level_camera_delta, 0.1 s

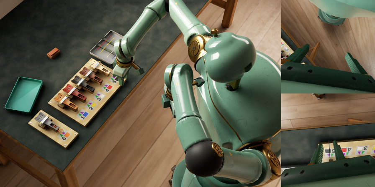R -63 1435 1075, -5 100 2, -44 -1 -90, 30. L 121 1181 739, 0 100 0, 26 0 -97, 110. Camera 1472, 1 82 57, 100 -1 0

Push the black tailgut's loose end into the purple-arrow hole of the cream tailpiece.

R505484497500500500500 L500500500
